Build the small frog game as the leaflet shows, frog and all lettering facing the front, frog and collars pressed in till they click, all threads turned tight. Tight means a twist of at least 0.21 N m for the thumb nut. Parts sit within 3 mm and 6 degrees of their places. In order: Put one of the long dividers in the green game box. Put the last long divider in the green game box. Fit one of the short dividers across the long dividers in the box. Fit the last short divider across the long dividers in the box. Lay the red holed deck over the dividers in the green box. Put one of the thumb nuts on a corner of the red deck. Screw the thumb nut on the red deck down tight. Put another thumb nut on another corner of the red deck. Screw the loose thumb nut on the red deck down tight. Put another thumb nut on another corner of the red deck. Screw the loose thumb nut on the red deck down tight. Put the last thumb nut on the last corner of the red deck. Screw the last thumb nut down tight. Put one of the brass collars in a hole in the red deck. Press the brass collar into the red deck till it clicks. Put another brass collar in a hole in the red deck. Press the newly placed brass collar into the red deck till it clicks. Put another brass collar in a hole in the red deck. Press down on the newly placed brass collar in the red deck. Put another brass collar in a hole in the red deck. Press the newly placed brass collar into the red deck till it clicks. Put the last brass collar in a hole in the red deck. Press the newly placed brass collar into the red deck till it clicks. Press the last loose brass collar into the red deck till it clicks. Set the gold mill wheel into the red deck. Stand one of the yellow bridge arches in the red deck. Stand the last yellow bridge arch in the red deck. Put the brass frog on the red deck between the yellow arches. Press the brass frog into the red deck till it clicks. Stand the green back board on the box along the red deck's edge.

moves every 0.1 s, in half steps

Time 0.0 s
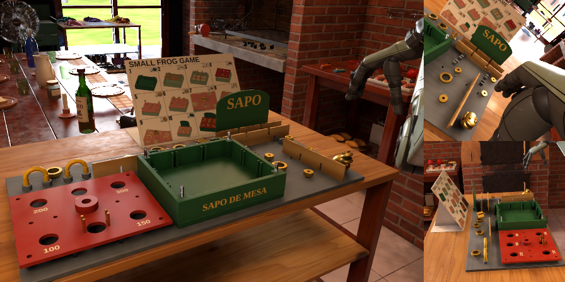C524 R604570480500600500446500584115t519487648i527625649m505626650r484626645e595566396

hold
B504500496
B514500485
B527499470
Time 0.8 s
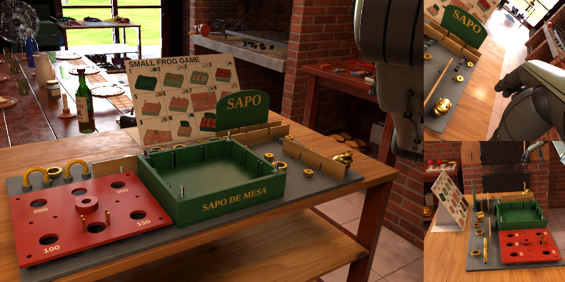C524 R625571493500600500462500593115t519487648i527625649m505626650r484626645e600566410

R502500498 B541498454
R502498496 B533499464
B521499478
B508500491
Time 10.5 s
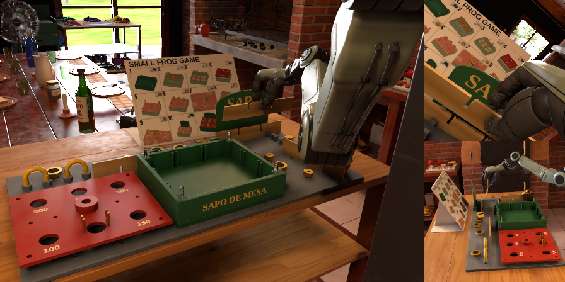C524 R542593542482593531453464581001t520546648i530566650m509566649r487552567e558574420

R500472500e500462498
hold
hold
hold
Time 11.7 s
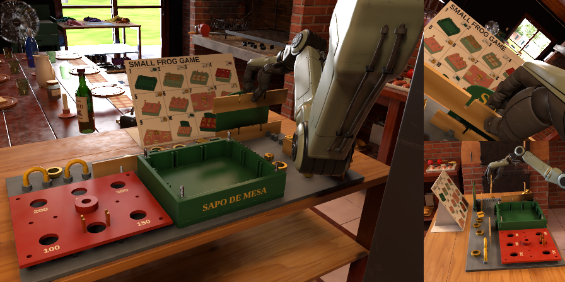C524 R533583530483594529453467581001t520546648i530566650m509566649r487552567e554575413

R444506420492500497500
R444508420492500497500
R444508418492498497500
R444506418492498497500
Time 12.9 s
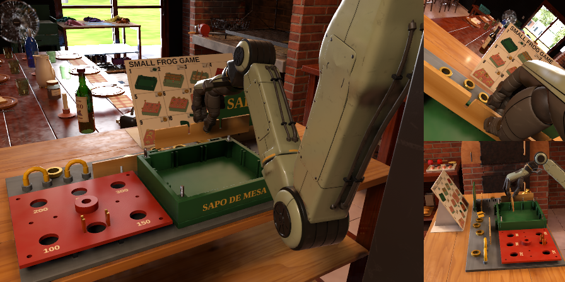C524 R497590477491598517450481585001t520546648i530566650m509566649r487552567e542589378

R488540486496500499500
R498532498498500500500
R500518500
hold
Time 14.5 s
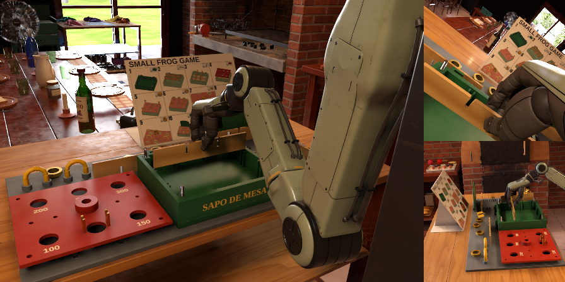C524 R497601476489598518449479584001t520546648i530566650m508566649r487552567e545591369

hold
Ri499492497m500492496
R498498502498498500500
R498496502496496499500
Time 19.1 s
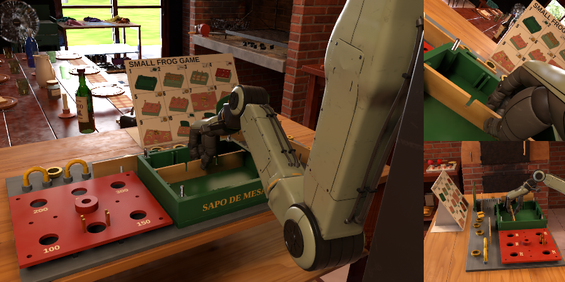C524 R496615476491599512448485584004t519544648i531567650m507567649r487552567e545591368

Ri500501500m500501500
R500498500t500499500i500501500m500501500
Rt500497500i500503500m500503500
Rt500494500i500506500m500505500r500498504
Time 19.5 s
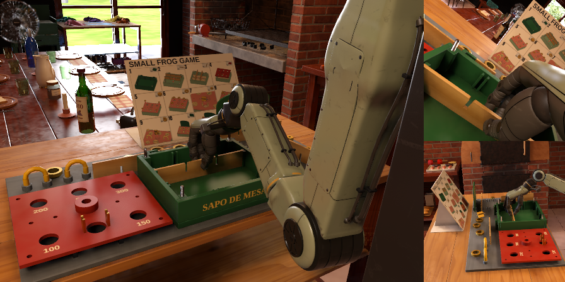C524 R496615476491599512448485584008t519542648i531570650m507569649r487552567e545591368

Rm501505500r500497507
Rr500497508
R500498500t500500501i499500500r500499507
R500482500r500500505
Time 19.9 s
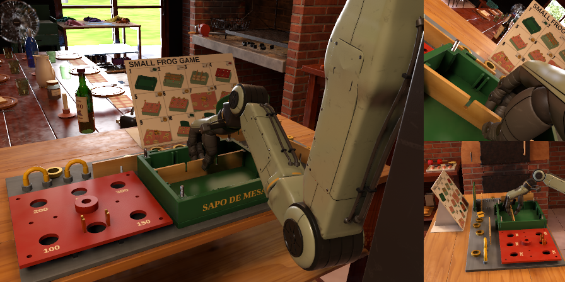C524 R496614476491599512448485584016t519538649i531574650m508573649r487549577e545591368

R500460500m500500501r500500503
R500440500r500500502
R502426502i501500500
R507414511
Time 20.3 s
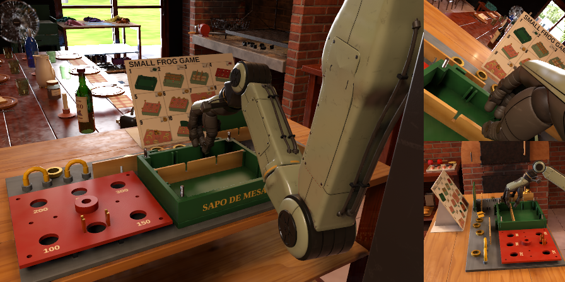C524 R497600477491599513448484584015t519539649i531573650m508574650r487549579e544590373

R513418526500500500500
R528450552504500502500
R541486576509500505500
R546510584511500507500
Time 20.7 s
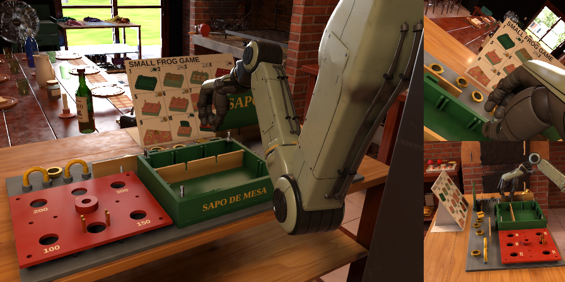C524 R502591487489598516449480584015t519539649i531573650m508573650r487549579e543588384

R548518585509502507500
R548520585509502505500
R547520587512502504500
R547522587512502504500
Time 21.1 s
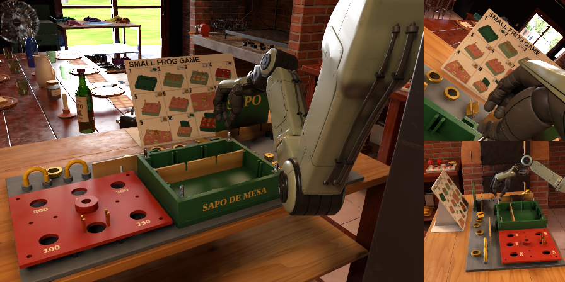C524 R513596509485596524450472582015t519539649i531573650m508573650r487549579e546585393

R547522587511502505500
R548522585511502505500
R548522585511502505500
R546522584511502505500
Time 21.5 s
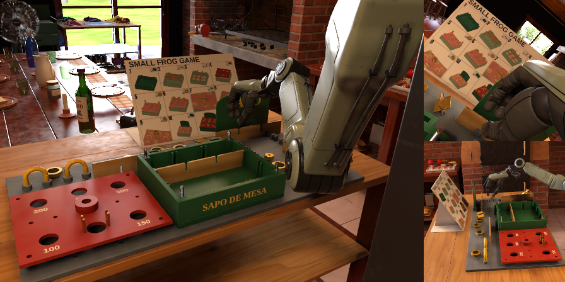C524 R524600528480593530452464580015t519539649i531573650m508573650r487549579e550580404

R546522584511502505500
R546522584512502504500
R544522580512502504500
R538524567510502503500
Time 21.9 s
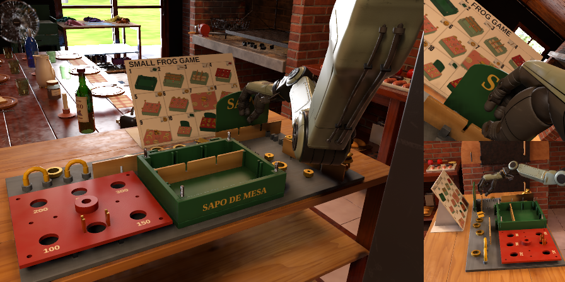C524 R533605547477590537454457577015t519539649i531573650m508573650r487549579e555571418

R528526552508502503500
R517530528
R505530509504502501500
R498520500
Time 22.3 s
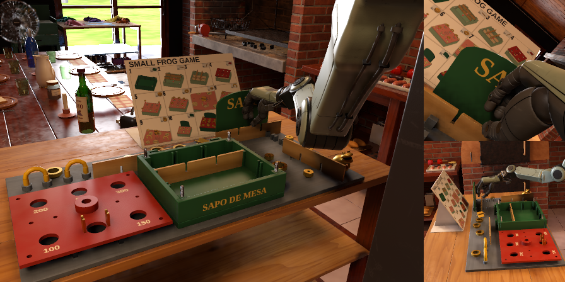C524 R536611552476589540455454576015t519539649i531573650m508573650r487549579e557566424

R498508498
hold
hold
hold
hold
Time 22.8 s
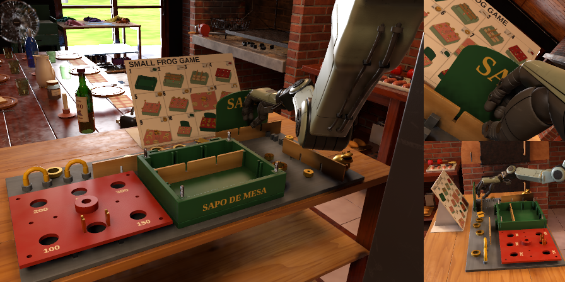C524 R536611552477589540455453576015t519539649i531573650m508573650r487549579e557567423

R498518500498500500500
R498536500
R498538500
R500530500
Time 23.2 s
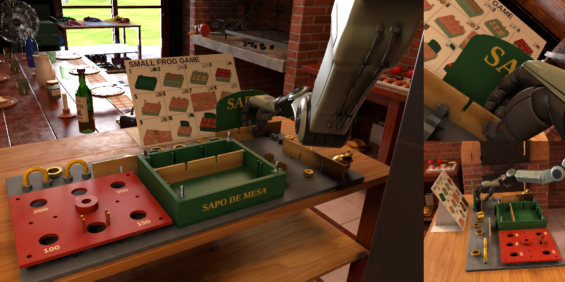C524 R536618552477589539455454577015t519539649i531573650m508573650r487549579e557565425

R500516498
hold
R500500500
hold
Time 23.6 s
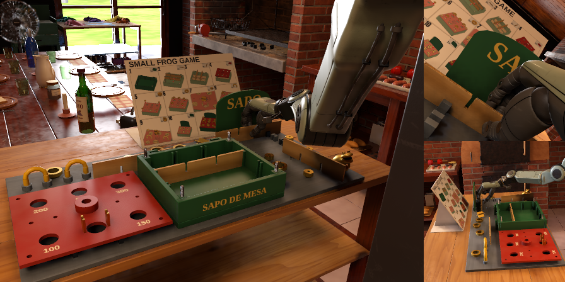C524 R536620552477589539455454577015t519539649i531573650m508573650r487549579e557565425

hold
Rt500503500i500499501m500498500
Rt500506500i500496501m500495500
Rt500506500i500495500m500495500
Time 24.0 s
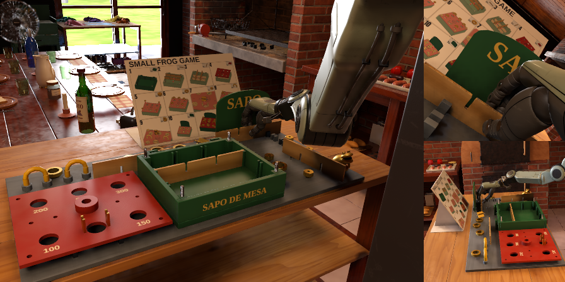C524 R536620552477589539455454577009t519543649i531571651m508570650r487549579e557565425

Rt500506499i499493499m500494499
Rt500501499i500493499m500499499
Rt500505498i499498499m500498499
Rt501514496i499496498m500495498r500500498
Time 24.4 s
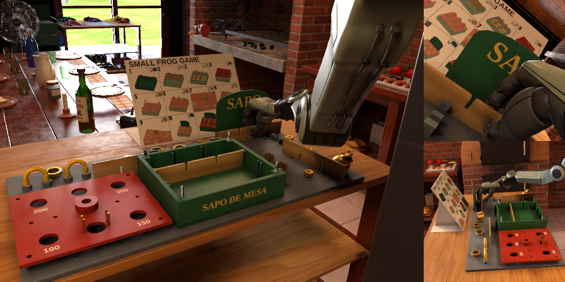C524 R536620552477589539455454577005t519544649i531567650m508568650r487549579e557565425

Rt502522493i498493497m499491497r500500496
Rt503523491i498490496m499490495
Rt503522492r500500497
Rr500500497
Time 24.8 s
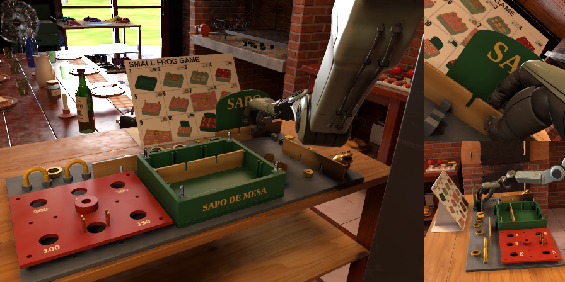C524 R536620552477589539455454577002t519546648i531567650m508567649r487549575e557565425

Rr500500497
Rr500501497
R500494502r500501497
R500480502
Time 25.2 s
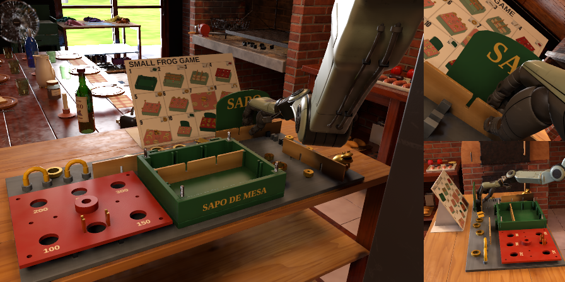C524 R536619552477589539455455577002t519546649i531567650m508567649r487550571e557565425

R498460500r500501497
R498440500
R496430498
R492432481498500500500t502521492r500501499
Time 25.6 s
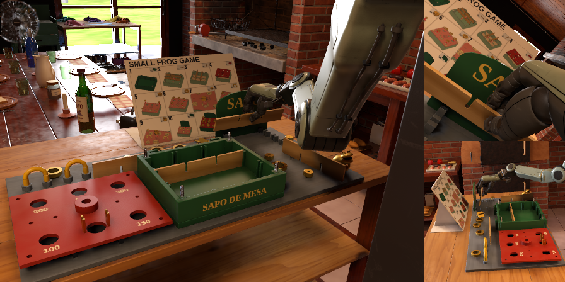C524 R535606551477589539455454577001t519547648i531567649m508566649r487551568e557567423

R489436462
R483448443496500498500
R477464428494500497500
R472476418494500497500
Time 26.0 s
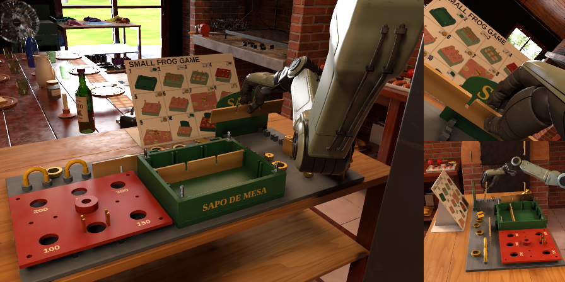C524 R531595538479590537455457578001t519547648i531566649m508566649r487552568e554574413

R471478412494498497500
R470476407492498497500
R470476407492500497500
R470476407492500497500
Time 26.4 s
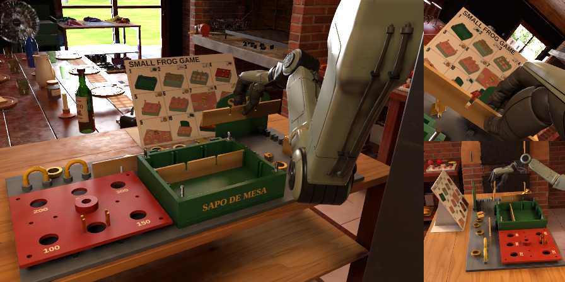C524 R525590517481592533454462580001t519547648i531566649m508566649r487552568e551582399

R470476407492498497500
R470474407492498497500
R470476407492498497500
R470476407492498497500
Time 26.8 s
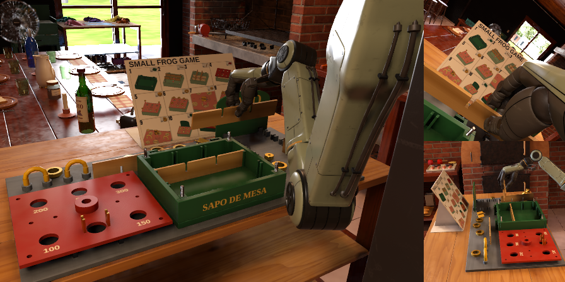C524 R519584496483594529453466581001t519547648i531566649m508566649r487552568e548587387

R468476407490498497500
R470476407490500497500
R469476409492500497500
R469476409493498495500
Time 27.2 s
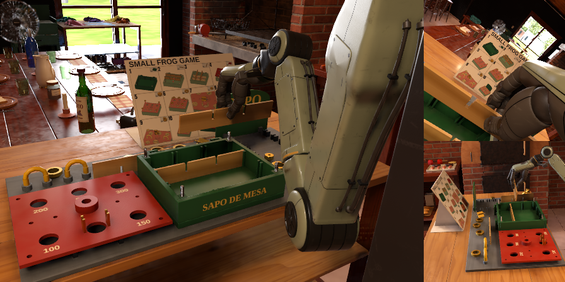C524 R512579476486596525452471583001t519547648i531566649m508566649r487552568e546590376

R470480407491498495500
R472502416490498497500
R478540437
R487568462
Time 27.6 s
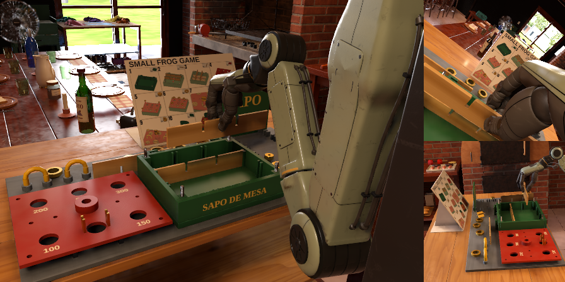C524 R507583460488597521451476584001t519547648i531566649m508566649r487552568e547591364

R494574483498500500500
R499564496
R500548500
R500530500
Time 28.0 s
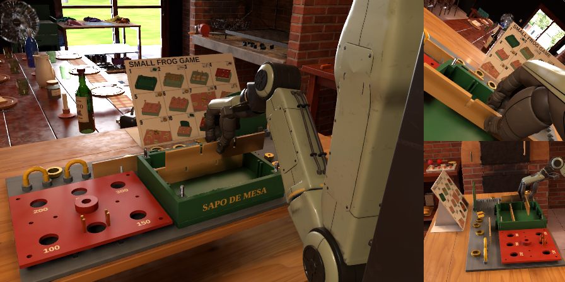C524 R506596459488597520451477584001t519547648i531566649m508566649r487552568e549591353

hold
hold
hold
hold
R500510502490498497500
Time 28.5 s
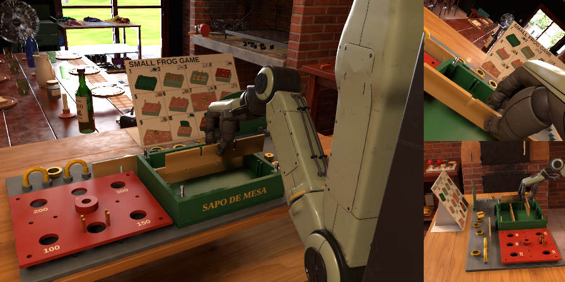C524 R506596458488597520451477584001t519547648i531566649m508566649r487552568e550591352

R498520504483496494500
R498522504488496496500
R500520502
R502512498
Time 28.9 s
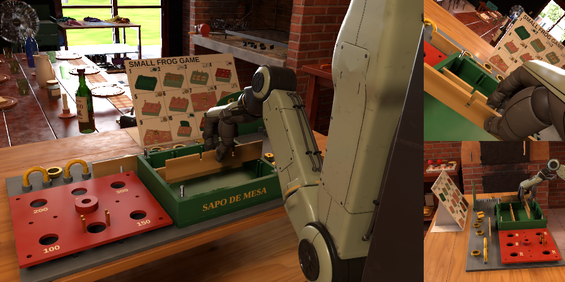C524 R506601459490599512449485584001t519547648i531566649m508566649r487552568e549591356

R500506498
hold
hold
hold
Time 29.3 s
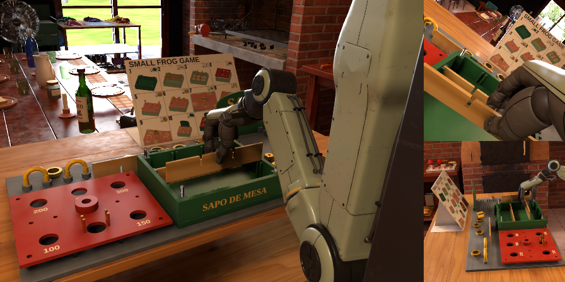C524 R506602459490599512449485584001t519547648i531566649m508566649r487552568e549591356

hold
hold
hold
R500500500
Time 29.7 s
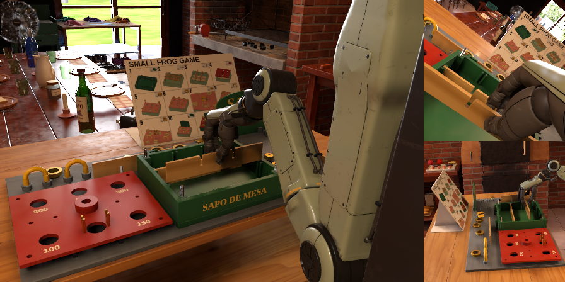C524 R506602459490599512449485584001t519547648i531566649m508566649r487552568e549591356

R502500500
R502500498
R500500498
hold
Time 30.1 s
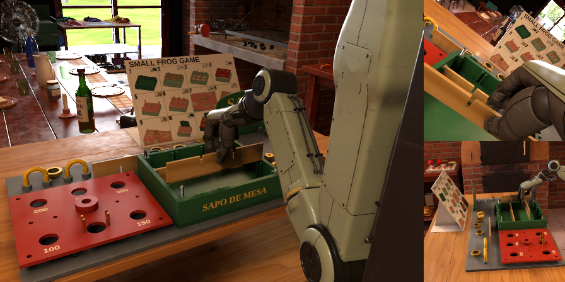C524 R506602458490599512449485584001t519547648i531566649m508566649r487552568e549591355

hold
R500502500498500500500t501521492m499491496
R500504500
R498504504498500498500
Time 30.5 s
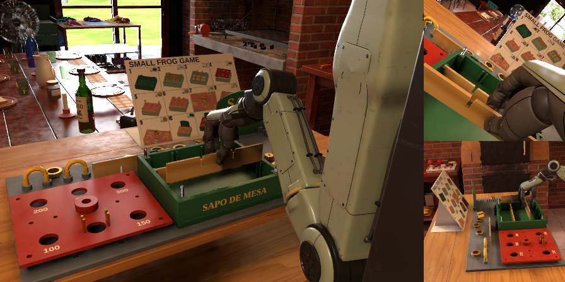C524 R506602458490599511449485585001t519547648i531566649m507566649r487552568e549591355

hold
R502502498
R505502493
R500500498
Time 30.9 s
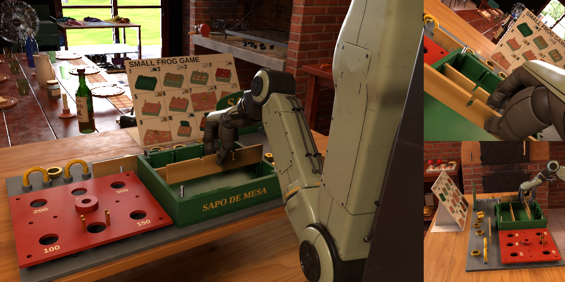C524 R506603458491599511448486585001t519547648i531566649m507566649r487552568e549591355

R497500506
R500500502
R502502496
R500502498
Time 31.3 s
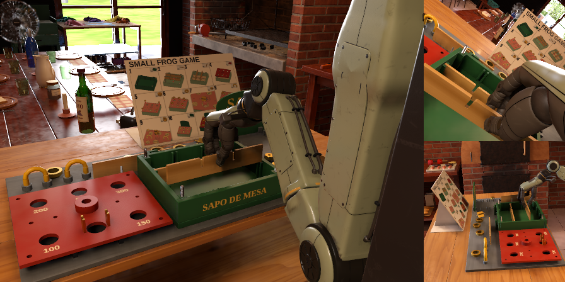C524 R506603458491599511448486585001t519547648i531566649m507566649r487552568e549591355

R498500504
R500500500
R503500494
R502502496
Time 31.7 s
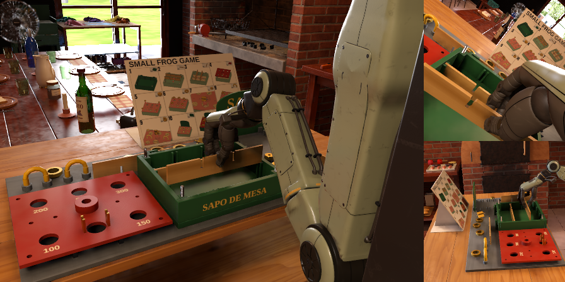C524 R506603458491599511448486585001t519547648i531566649m507566649r487552568e549591355

R500504502
hold
hold
hold
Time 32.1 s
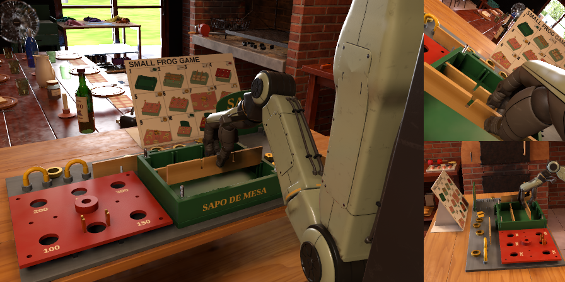C524 R506604458491599511448486585001t519547648i531566649m507566649r487552568e549591355

hold
R500490500
R500482500
R500486500
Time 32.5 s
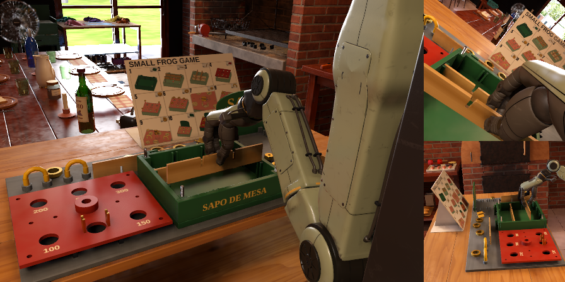C524 R506602458491599511448486585001t519547648i531566649m507566649r487552568e549591356

hold
Ri499492497m500490495
hold
hold
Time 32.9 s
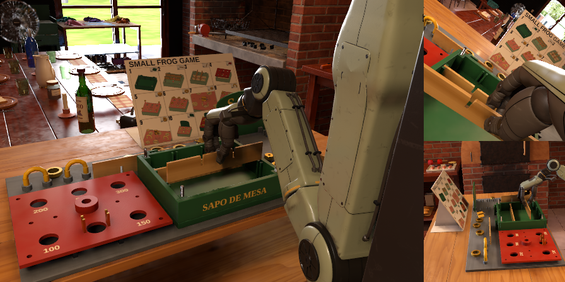C524 R506602458491599511448486585001t519547648i531566649m508566649r487552568e549591356

R500498502500502500500
R498498502500504500500
R498502500
R500506498
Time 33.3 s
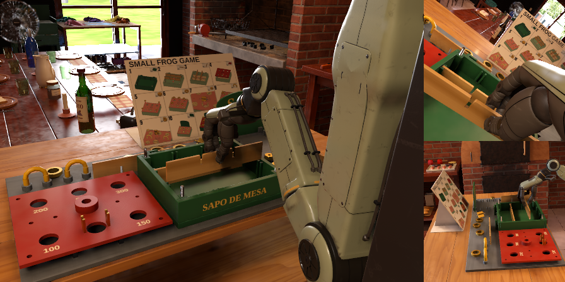C524 R506602459492599511450486586001t519547648i531566649m508566649r487552568e549591356

hold
R500500500
hold
hold
R500502502500502498500
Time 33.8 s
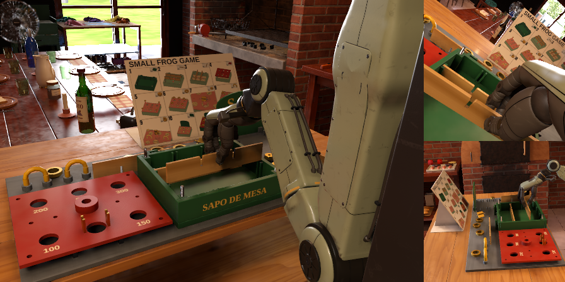C524 R506602458492599511450486585001t519547648i531566649m508566649r487552568e549591356

R500504502
R498504504
R498504504
R502502498
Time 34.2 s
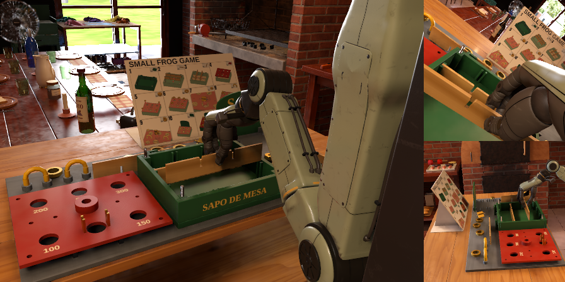C524 R506603459493599511451487586001t519547648i531566649m508566649r487552568e549591356

R505500493
R500500498
R497500506
R500500502
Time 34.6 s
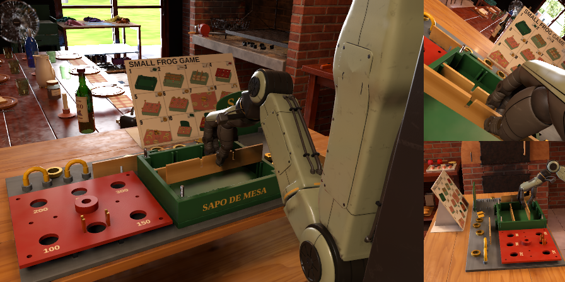C524 R506603459493599511451487586001t519547648i531566649m508566649r487552568e549591356

R503502494
R500502498
R498500504
R500500502
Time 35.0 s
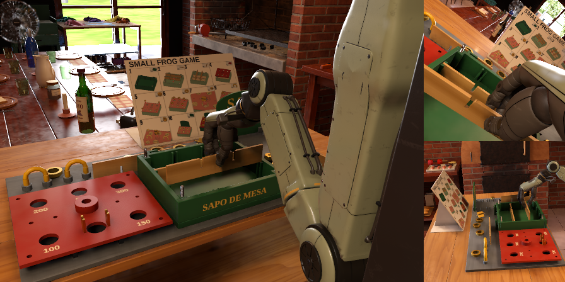C524 R506604459493599511451487586001t519547648i531566649m508566649r487552568e549591356

R502500496
R502502496
R500504500
R498502502
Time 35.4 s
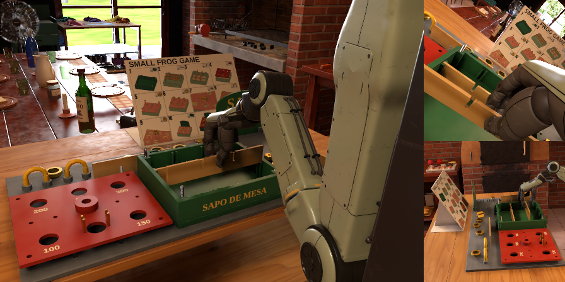C524 R506604459493599511451487586001t519547648i531566649m508566649r487552568e549591355

hold
hold
hold
R500514500498500500500
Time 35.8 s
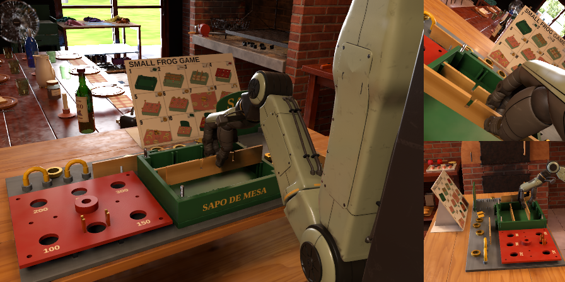C524 R506604459493599511451487586001t519547648i531566649m508566649r487552568e549591355

R500528500496502498500
R500534500
R500534500
R500534500
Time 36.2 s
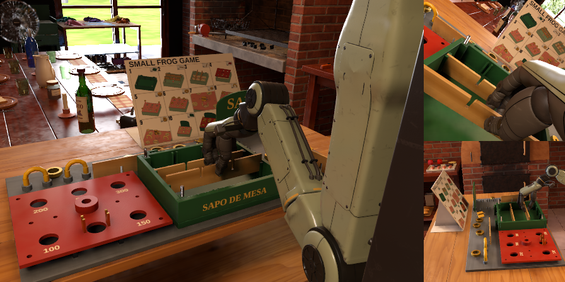C524 R506611459494599509451489587001t519547648i531566649m508566649r487552568e549591353

R500530500
R500520500
R500510500
R500504500
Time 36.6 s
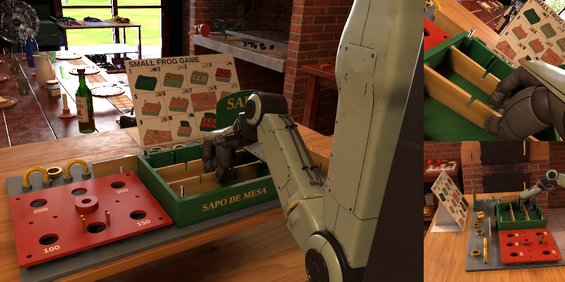C524 R506616459494599509451489587000t519546648i531566649m508566649r487552568e550591352

hold
hold
Rt501511497i499496499m499495498
R500500500t500499500i500499500m500499500
Ri500501500m500501500
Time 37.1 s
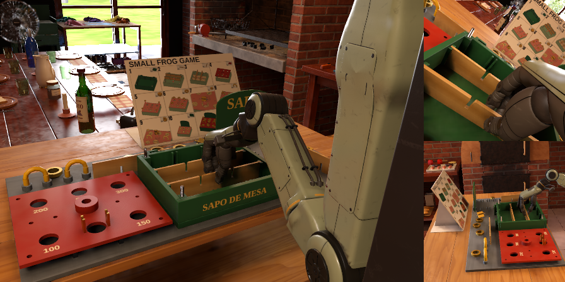C524 R506616459494599510451489587002t519546649i531566649m508566649r487552568e550591351

R500498500
Rt500500499i500501500m500501500
Ri500501500m500501500
Rt500495500i500505500m500505500r500500501
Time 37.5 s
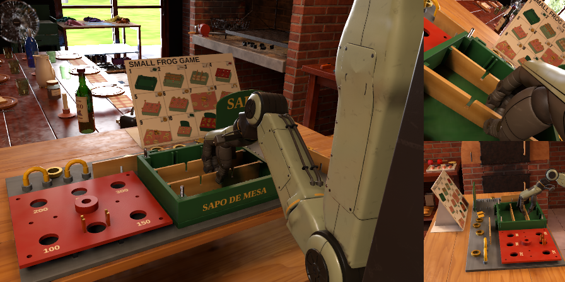C524 R506615459494599509451489587006t519544648i531568650m508569649r487552568e550591352

Rt500492500i500507500m500507500r500498505
Rt500498500i500502500m500502500r500499506
R500484500t501498500i499503500m500503500r500499506
R502464500t501498500i499503500m500503500r500499506
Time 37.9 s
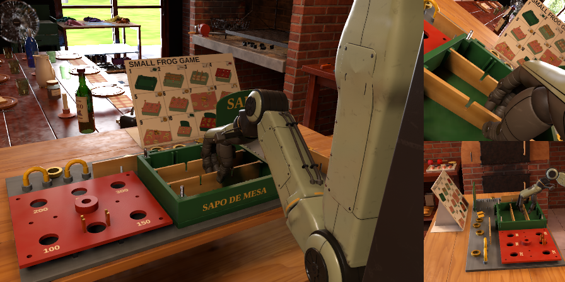C524 R506613459494599510451489587016t519539648i531573649m508574649r487550575e550591352

R502442500r500498505
R502426502m500501501r500499504
R511432507498506502500
R526450517498514504500
